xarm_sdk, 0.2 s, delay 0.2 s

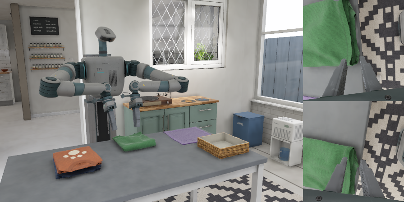R 460 -71 70, 34 10 -93, -94 7 -34, 30. L 465 80 70, 33 -11 -94, -94 0 -34, 30. Base. Camera 1855 -527 517, -87 45 -19, 46 89 -1
right.set_servo_cartesian([459.6, -70.6, 70.5, -160.1, 6.8, -92.0])
right.set_gripper_position(202)
left.set_servo_cartesian([465.1, 80.1, 70.0, -160.2, -6.0, -92.0])
left.set_gripper_position(202)
base.move(0.0, 0.0, 0.0)

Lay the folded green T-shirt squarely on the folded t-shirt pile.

right.set_servo_cartesian([459.9, -70.8, 70.5, -160.0, 6.8, -91.9])
left.set_servo_cartesian([465.2, 80.7, 70.6, -160.2, -6.1, -92.0])
base.move(-0.3, 0.0, 0.0)
